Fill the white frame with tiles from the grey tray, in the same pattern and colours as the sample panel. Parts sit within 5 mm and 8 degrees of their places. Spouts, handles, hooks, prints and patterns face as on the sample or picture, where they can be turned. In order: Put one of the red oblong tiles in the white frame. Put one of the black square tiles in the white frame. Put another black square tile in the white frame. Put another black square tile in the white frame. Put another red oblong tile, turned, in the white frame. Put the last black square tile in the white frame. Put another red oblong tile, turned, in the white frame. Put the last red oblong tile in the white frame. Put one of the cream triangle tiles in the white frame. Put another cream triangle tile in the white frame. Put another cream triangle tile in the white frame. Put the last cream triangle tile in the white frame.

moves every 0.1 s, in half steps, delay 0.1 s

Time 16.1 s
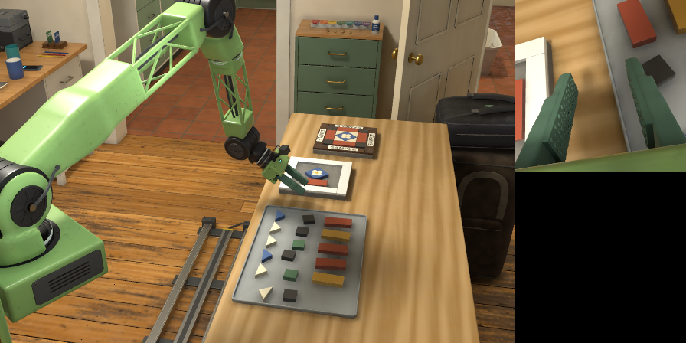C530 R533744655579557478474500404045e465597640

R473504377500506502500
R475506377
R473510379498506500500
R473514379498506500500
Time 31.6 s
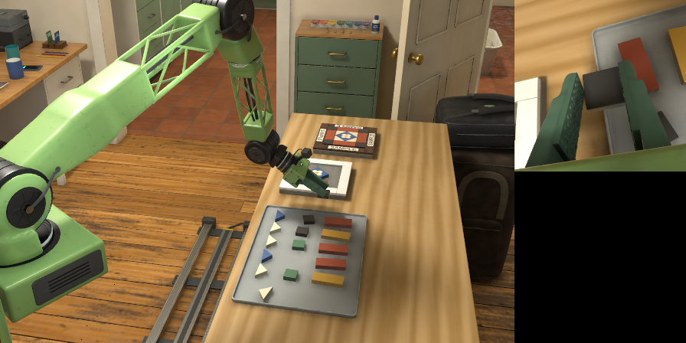C530 R552743660580557482478500402033e474601635

R537516614
R534520608
R527524591502500498500
R522528569
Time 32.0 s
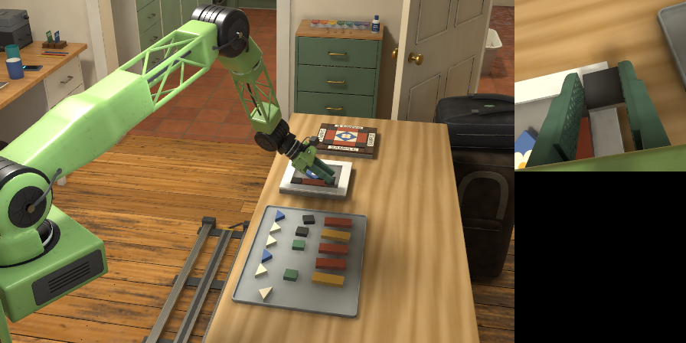C530 R559747684580557481477500403033e472615642

R517528543
R509526522
R502516506
hold
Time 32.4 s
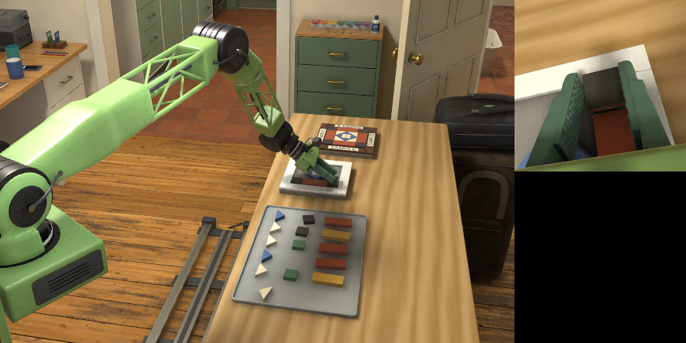C530 R561752690581556482477500403033e471624643

R500500498
hold
hold
R500500500
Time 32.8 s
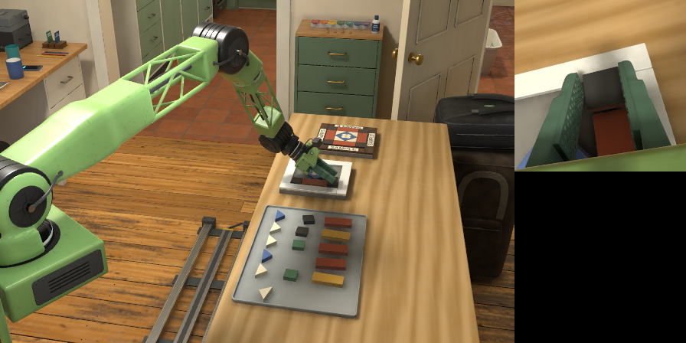C530 R561752690581556482478500403033e471624643

hold
R500502500
R500504498
R500506498
R500508500
R500510500
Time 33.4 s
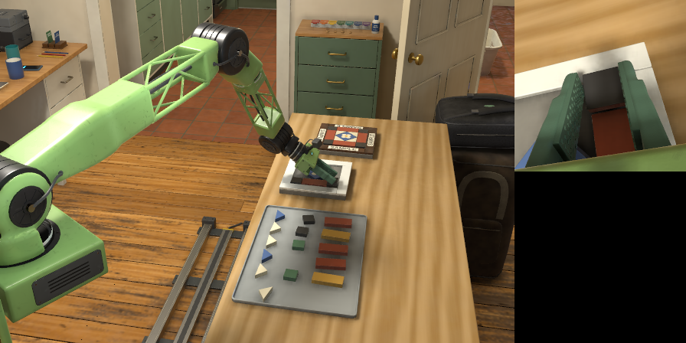C530 R561753690581556482478500403033e472625643

R500510500
R500508500
R500508500
R500510500
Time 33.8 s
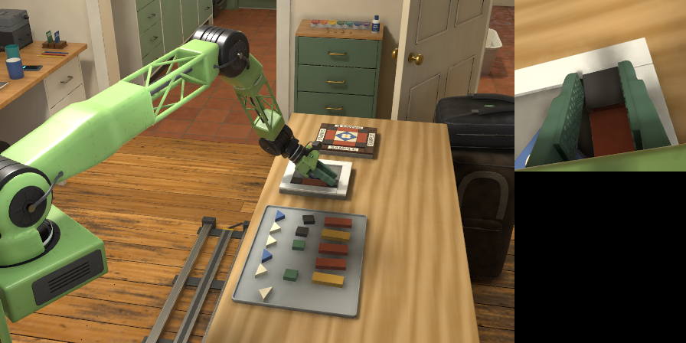C530 R561755690581556482478500403033e472627644

R500508500
R500504500
hold
hold
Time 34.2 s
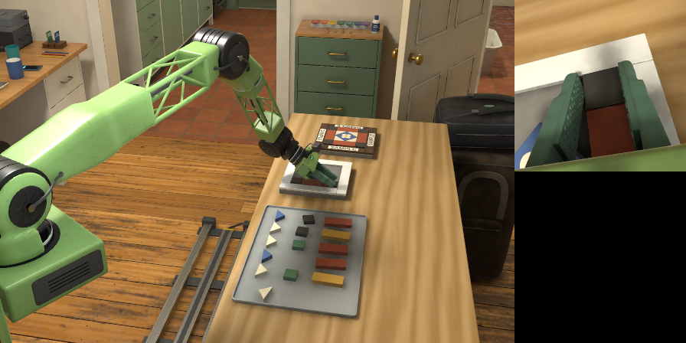C530 R561756690581556482478500403033e472628644

R500500500
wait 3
R500500500500500500510
R500500500500500500506
hold
hold
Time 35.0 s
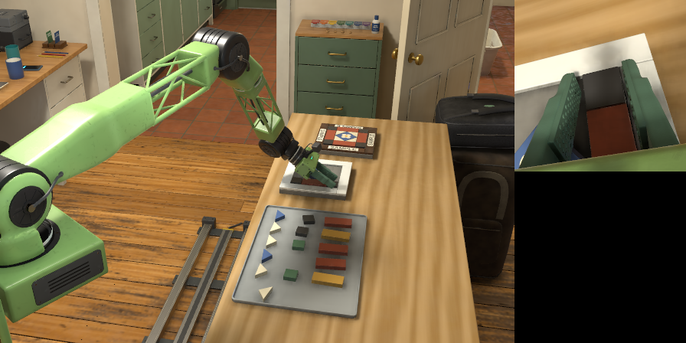C530 R561756690581556482478500403039e472628644

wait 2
R500484500
R498468496
R486458471
R472464439500502502506
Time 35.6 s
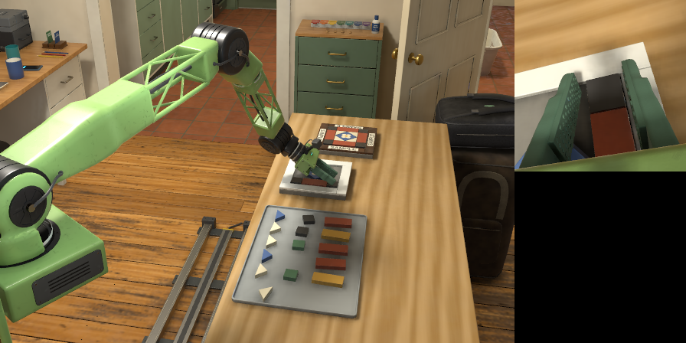C530 R560751687581556482478500403039e471621643

R459470414500504502500
R452482399500504502500
R450494391
R450500389498504504500
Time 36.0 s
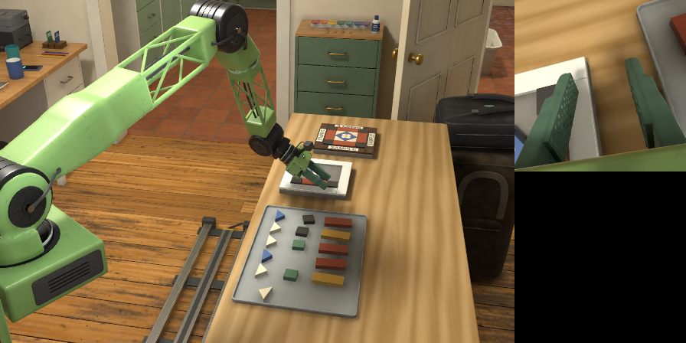C530 R550746667580557481476501403045e472605639

R450504389
R450508391500504502500
R450514395500504502500
R452520403500504502500
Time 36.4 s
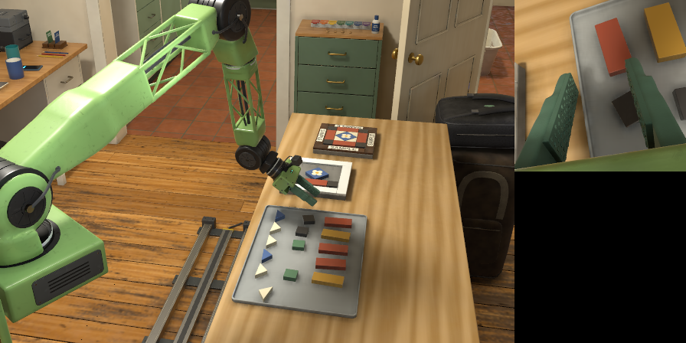C530 R540748644578559480475501403045e474598635

R461526418500504502500
R472528435
R482530459498502502500
R489526479
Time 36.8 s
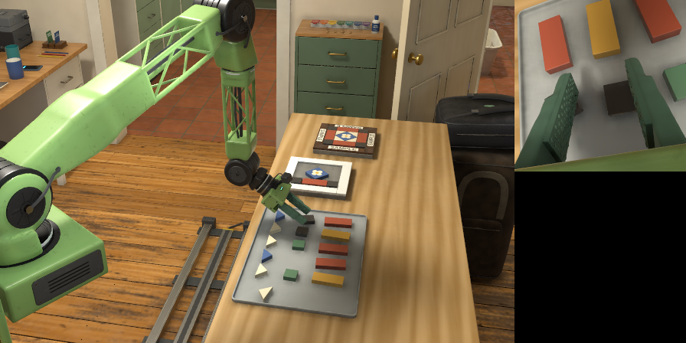C530 R533753630577559479473500404045e476601633

R496514492
R500504498
hold
hold
R500508500
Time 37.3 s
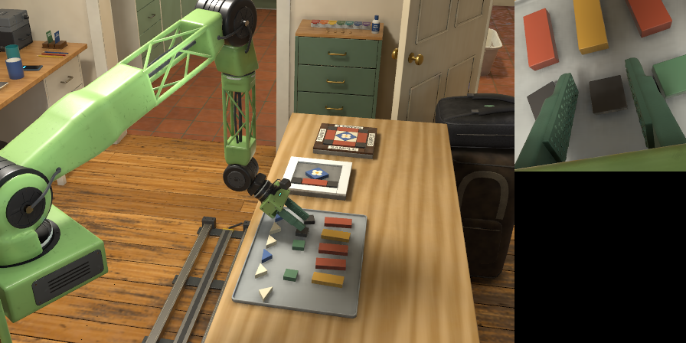C530 R533755629577560478473500404045e477602634

R500514498
R500520498
R500520500
R500518500
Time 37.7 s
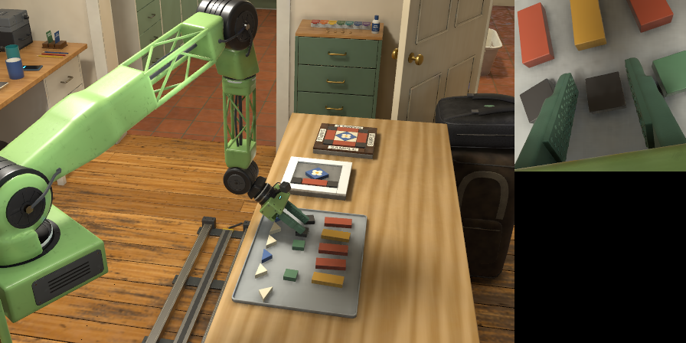C530 R533759629577560478473500404045e478606634

R500514500
hold
hold
R500500502500500500484
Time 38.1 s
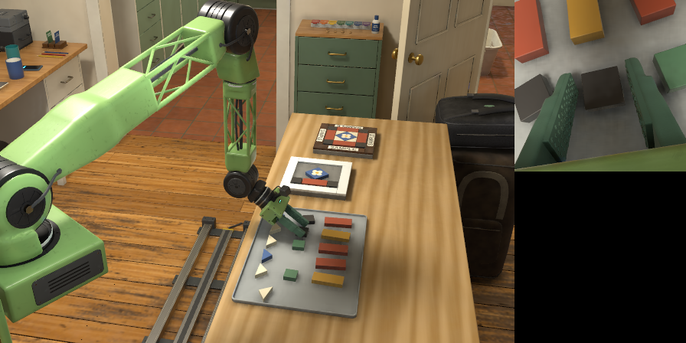C530 R533761629577560478473500404045e478608635

hold
R500500500
hold
hold
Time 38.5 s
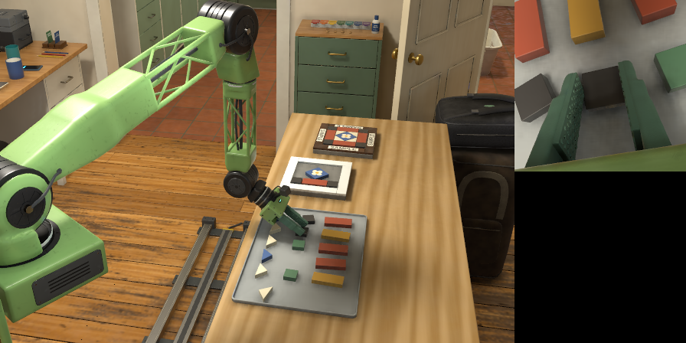C530 R533761629577560478473500404033e478608635

R500500500500500500495
hold
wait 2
R500482500
R502464506
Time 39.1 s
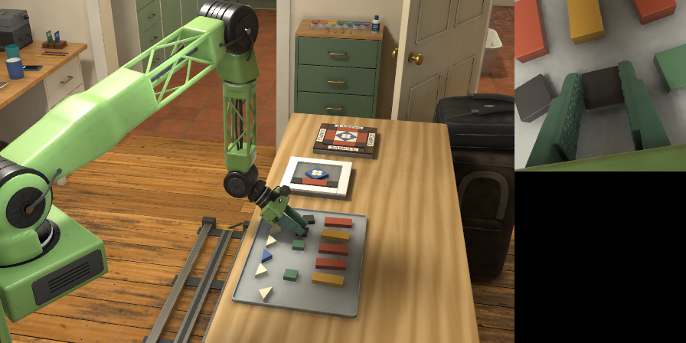C530 R533760629577560478473500404033e478606635

R512452533
R524452563
R535460590
R542468606500498500500
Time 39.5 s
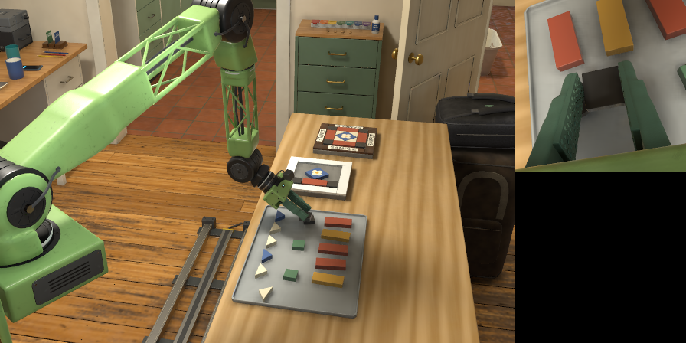C530 R537750641577560478472500404033e474599635

R545480614
R545484614502496500500
R545486614
R545490614
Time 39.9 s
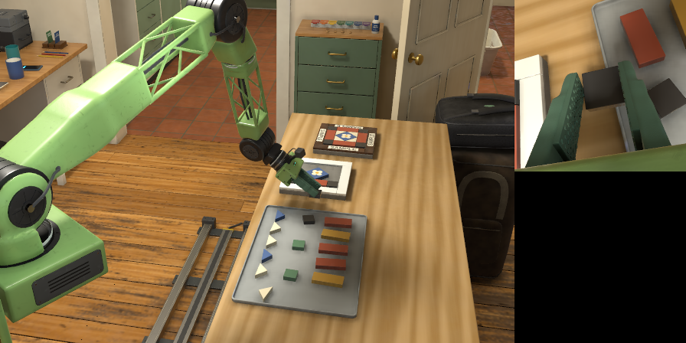C530 R547746665577560479474500403033e470603639

R545494616500496498500
R545498616
R547500616
R545504614502496500500
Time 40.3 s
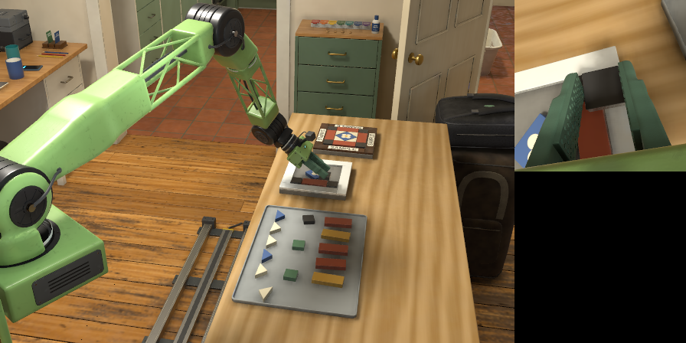C530 R557745690577560479475499403033e469616644

R544510610
R542514602502496498500
R535522588
R528526571
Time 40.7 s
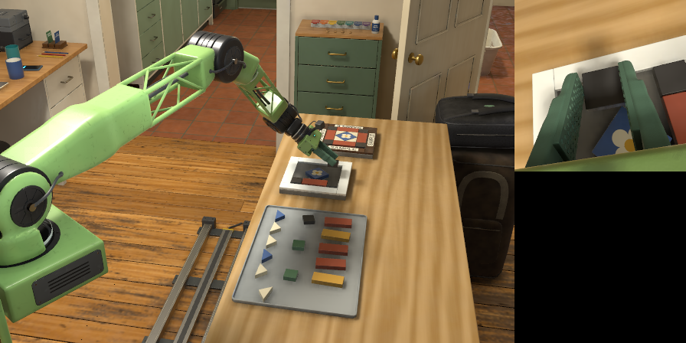C530 R565748712578560481476500403033e468637647

R519528547
R511528523500498498500
R504516508
R500506502
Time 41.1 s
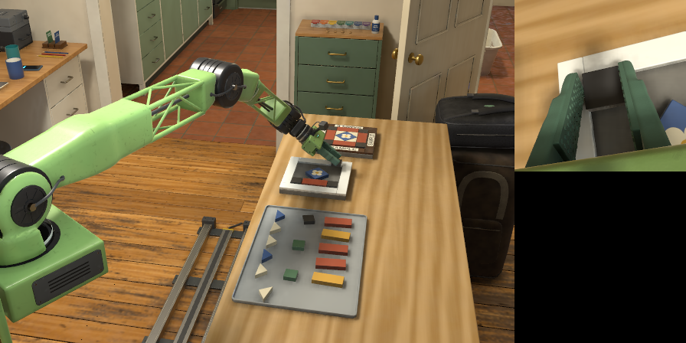C530 R568753719578560482477500403033e467651648

hold
R500502500
hold
hold
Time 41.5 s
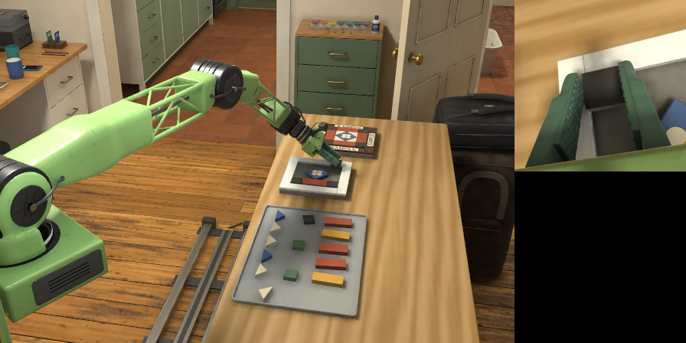C530 R568753719578559482477500403033e467651648

hold
hold
hold
R500500498
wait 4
R500502500
R500504500
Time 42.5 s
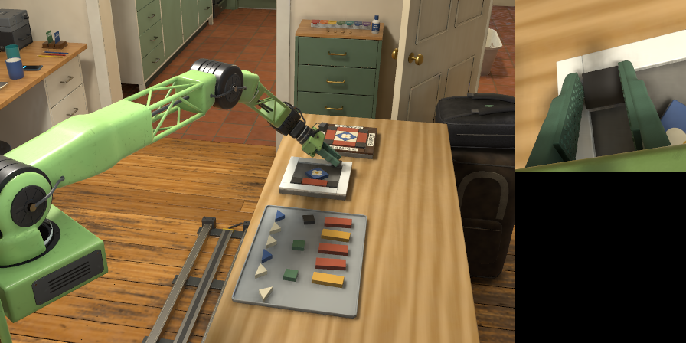C530 R568753719578559482477500403033e467651648

R500508500
R500508500
R500510500
R500510500
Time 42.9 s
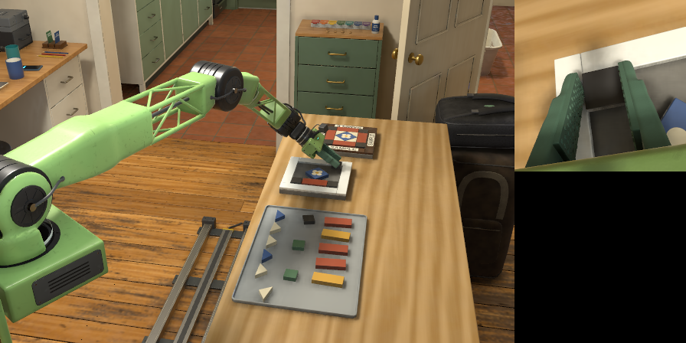C530 R568754719578559482477500403033e467653648

R500510500
R500510500
R502508502
R504506502
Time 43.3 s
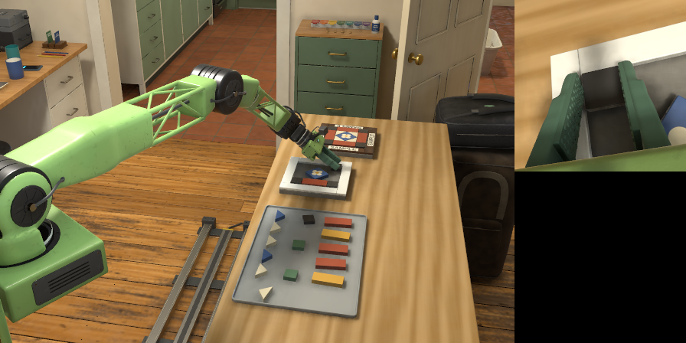C530 R568757719578559482477500403033e467656648

hold
hold
R500502502
hold
R500502502500500500510
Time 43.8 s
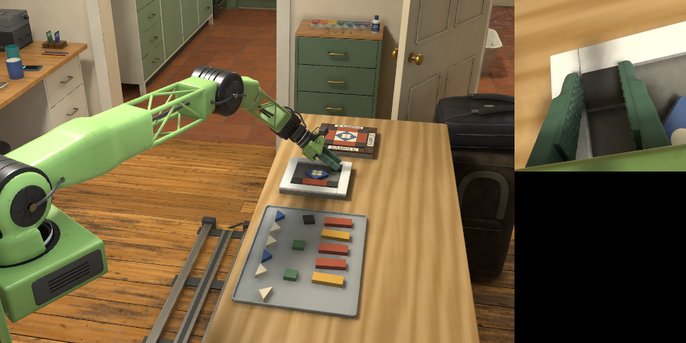C530 R568757719578559482477500403033e467656648

R500502502500500500506
hold
hold
hold
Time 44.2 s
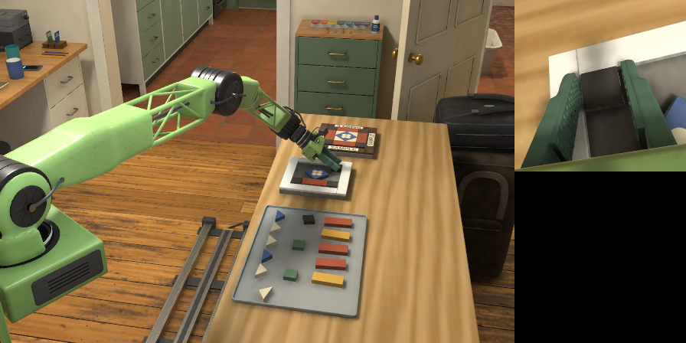C530 R568757719578559482477500403038e467656648

hold
R502486500
R500470494
R494456470500498500500
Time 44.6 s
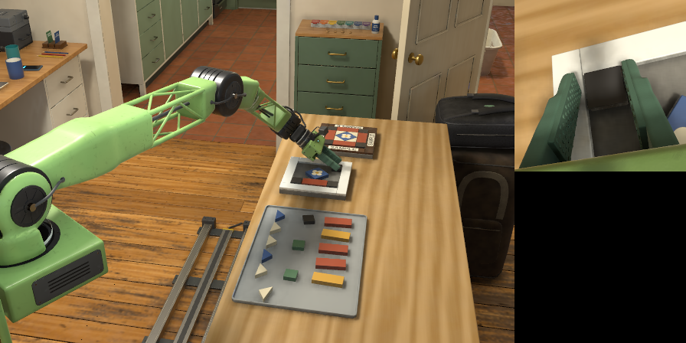C530 R568755719578559482477500403039e467652648

R489454445500498500506
R485460421
R482474405500498502500
R482482393
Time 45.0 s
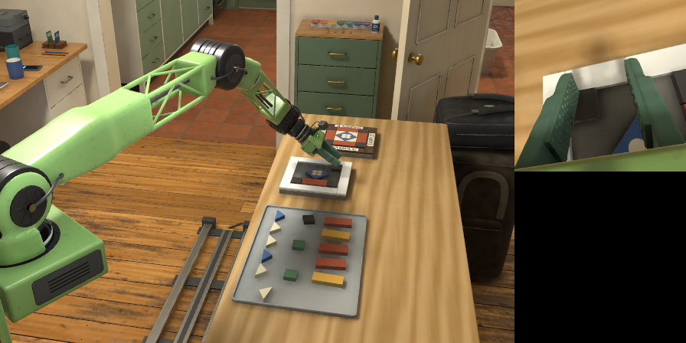C530 R566746706579559483479501402045e470627645

R481484385498500500500
R479488383498498500500
R477492381
R479496379500500500500
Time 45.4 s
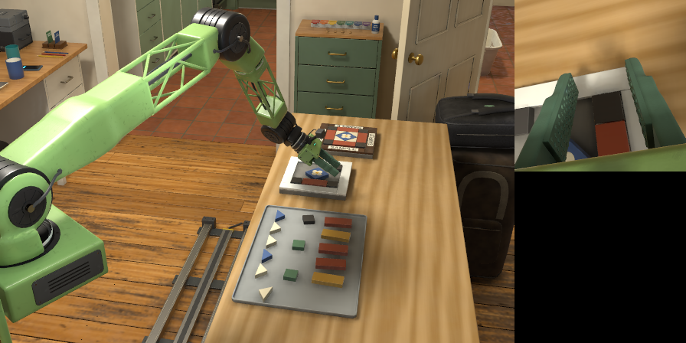C530 R561743682579559485481500402045e474608638

R479500381500500500500
R479500381498498500500
R479500381
R479504383
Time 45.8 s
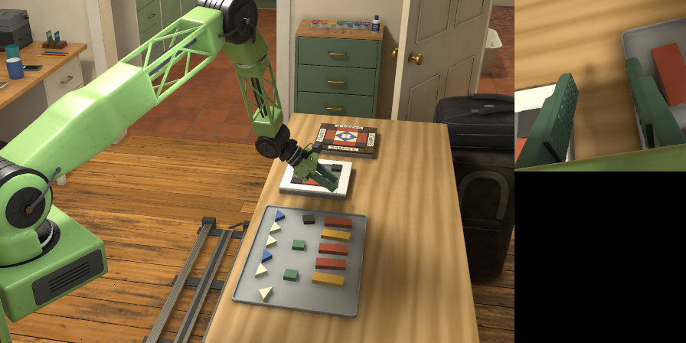C530 R557742656580559486483500401045e480597630

R479506383500500500500
R479506383500498500500
R479510383
R479514383498498500500
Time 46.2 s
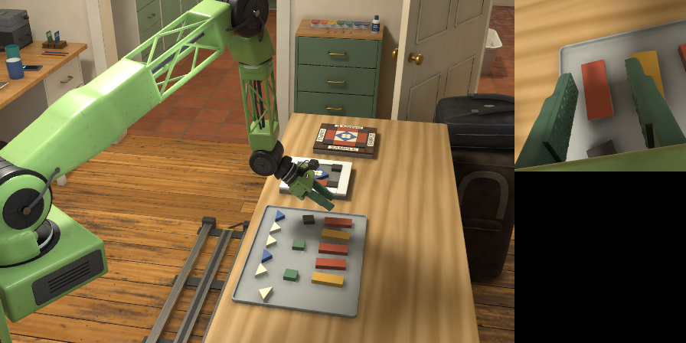C530 R552743631580559488484501401045e487593621

R479516383
R481518387500498498500
R482524393
R483528407
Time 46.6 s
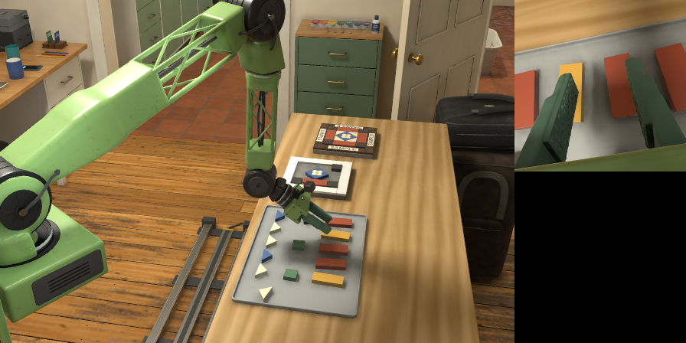C530 R548747606581558489486501401045e498595612

R486530425498500500500
R491530450
R496528472500500500500
R497518490
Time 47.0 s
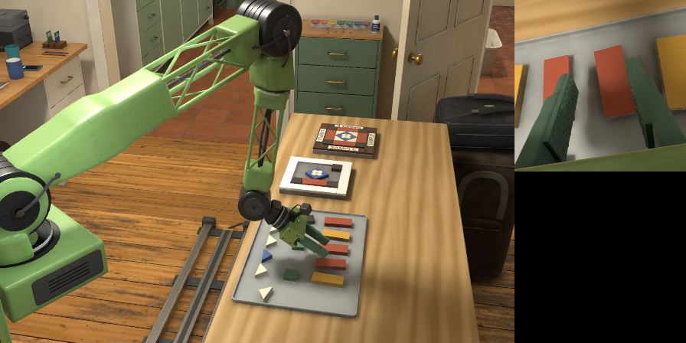C530 R545754592581558489487500401045e505603607

R498508496
hold
hold
hold
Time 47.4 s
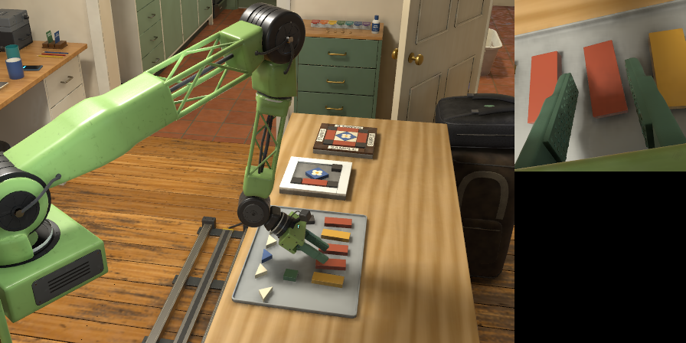C530 R545755591581558489487500401045e505604607

R502506500500498500500
R502514500
R502520500
R500520500
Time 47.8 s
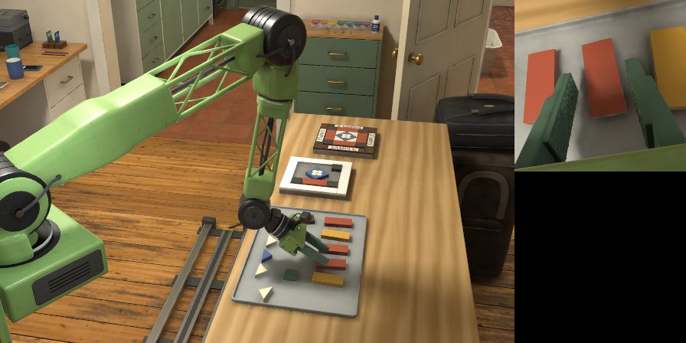C530 R545758591581558490487500401045e506606607

R500518500
R500512500
R500506500
hold
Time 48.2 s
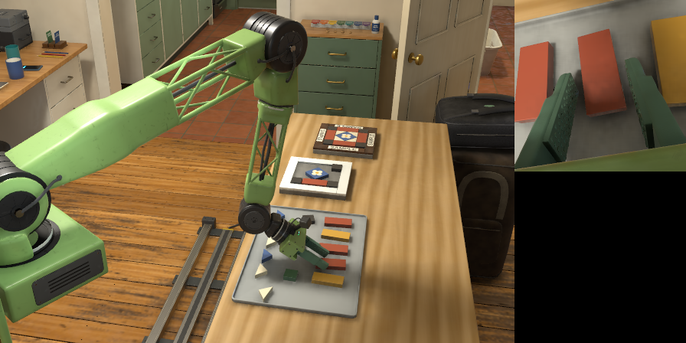C530 R545761591581558490487500401045e506609608

R500502500500500500484
hold
R500500500
hold
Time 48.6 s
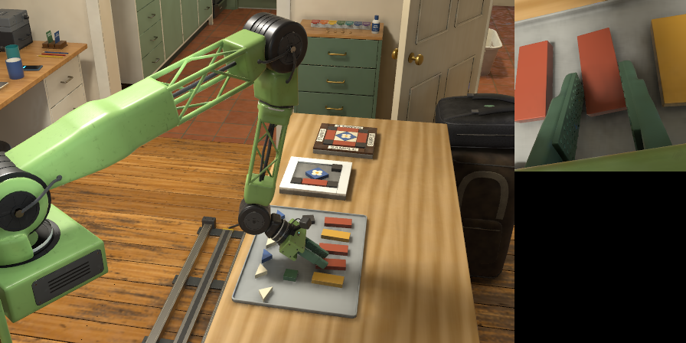C530 R545761591581558490487500401034e506610608

hold
R500500500500500500495
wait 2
R500482500
R500464504498498500500
R503452524486496503500
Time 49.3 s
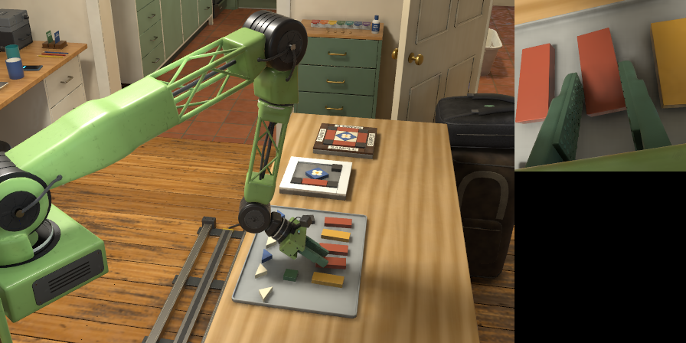C530 R545757591581558490488500401033e506606607

R509450550474496507500
R512456569469496516500
R512462577467494522500
R513470581474490528500
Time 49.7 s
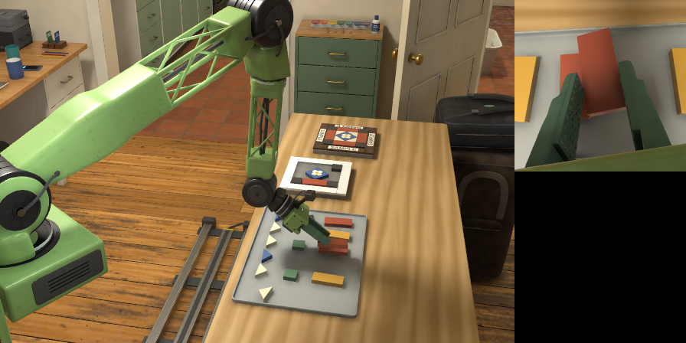C530 R547748604575563480493477403033e495592613

R513474581480490529500
R513476579486488531500
R512480577492484533500
R512482575498482532500
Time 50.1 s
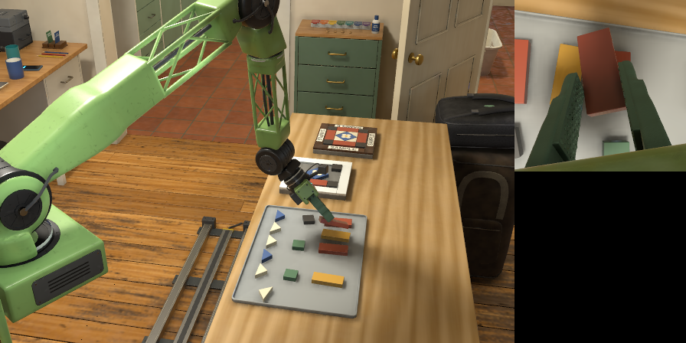C530 R550743622561576478509466406033e489583614

R512486575504478530500
R510486578508474530500
R511488580512470527500
R511492582515466523500
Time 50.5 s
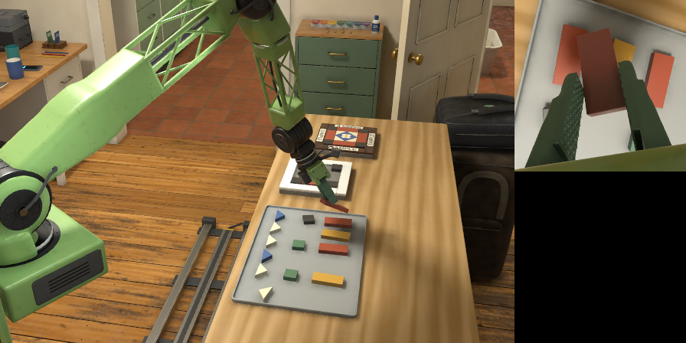C530 R552740639546589492532475409033e489578611

R511498584519464519500
R513498585523462513500
R513500585525462511500
R511504584525462509500
